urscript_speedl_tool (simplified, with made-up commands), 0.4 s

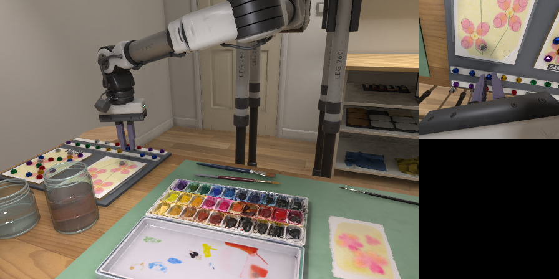R -229 309 744, 0 100 0, -100 0 1, 13. Base. Camera 350, -1 37 93, 100 3 0

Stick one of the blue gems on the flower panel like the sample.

speedl(in_tool([0.125, 0.109, -0.009, 0.00, 0.00, 0.00]), a=5)
rq_move(255)
set_base([0.000, 0.000, 0.000])
